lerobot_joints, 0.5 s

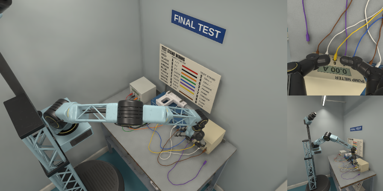R joints 65 65 42 76 -44 54 -115, 673 -535 147, 5 2 -100, -16 99 1, 20, tips 0 -23 158, 30 124 157, 0 21 160, -30 125 157. Torso joints 632. Camera -34 -911 1326, 45 56 -69, 76 -65 -4
{"j1.pos": 65.3, "j2.pos": 64.7, "j3.pos": 41.6, "j4.pos": 76.4, "j5.pos": -44.0, "j6.pos": 53.7, "j7.pos": -114.8, "grip.pos": 13, "thumb_x.pos": 0.0, "thumb_y.pos": -22.8, "thumb_z.pos": 157.8, "index_x.pos": 30.3, "index_y.pos": 124.3, "index_z.pos": 156.9, "middle_x.pos": 0.0, "middle_y.pos": 20.6, "middle_z.pos": 160.2, "ring_x.pos": -30.3, "ring_y.pos": 124.9, "ring_z.pos": 156.6, "t1.pos": 631.5}

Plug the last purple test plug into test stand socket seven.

{"j1.pos": 65.1, "j2.pos": 74.0, "j3.pos": 41.9, "j4.pos": 57.2, "j5.pos": -44.3, "j6.pos": 61.4, "j7.pos": -126.5, "grip.pos": 14, "thumb_x.pos": 0.0, "thumb_y.pos": -22.7, "thumb_z.pos": 157.5, "index_x.pos": 30.3, "index_y.pos": 123.6, "index_z.pos": 157.5, "middle_x.pos": 0.0, "middle_y.pos": 20.5, "middle_z.pos": 160.1, "ring_x.pos": -30.3, "ring_y.pos": 124.5, "ring_z.pos": 156.6, "t1.pos": 631.2}
